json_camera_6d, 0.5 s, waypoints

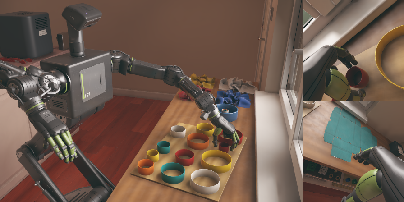R -287 154 924, 1 92 38, 87 19 -46, 96, tips 15 -12 123, 21 106 124, 4 106 125, -13 107 122, -28 104 102. L 323 200 1325, 0 93 38, -94 -13 30, 55, tips 15 -11 124, 24 -81 125, 7 -81 125, -10 -40 66, -21 -39 59. Base. Camera 728, -1 -92 -38
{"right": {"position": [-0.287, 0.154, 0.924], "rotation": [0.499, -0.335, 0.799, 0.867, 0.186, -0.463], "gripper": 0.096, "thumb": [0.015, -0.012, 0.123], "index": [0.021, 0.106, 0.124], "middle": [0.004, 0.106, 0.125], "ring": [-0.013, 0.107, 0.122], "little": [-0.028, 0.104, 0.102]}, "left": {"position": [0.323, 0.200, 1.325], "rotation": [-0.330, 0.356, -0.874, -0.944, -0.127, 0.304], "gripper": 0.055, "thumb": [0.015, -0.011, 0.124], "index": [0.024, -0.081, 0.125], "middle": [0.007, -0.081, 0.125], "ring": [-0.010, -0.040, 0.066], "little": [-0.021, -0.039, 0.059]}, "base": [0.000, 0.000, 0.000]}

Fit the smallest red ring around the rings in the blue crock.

{"right": {"position": [-0.287, 0.154, 0.924], "rotation": [0.499, -0.334, 0.800, 0.867, 0.186, -0.463], "gripper": 0.096, "thumb": [0.015, -0.012, 0.123], "index": [0.021, 0.106, 0.124], "middle": [0.004, 0.106, 0.125], "ring": [-0.013, 0.107, 0.122], "little": [-0.028, 0.104, 0.102]}, "left": {"position": [0.323, 0.200, 1.325], "rotation": [-0.330, 0.357, -0.874, -0.944, -0.127, 0.305], "gripper": 0.025, "thumb": [0.016, -0.028, 0.122], "index": [0.023, -0.071, 0.125], "middle": [0.006, -0.070, 0.124], "ring": [-0.010, -0.040, 0.063], "little": [-0.020, -0.039, 0.056]}, "base": [0.000, 0.000, 0.000]}
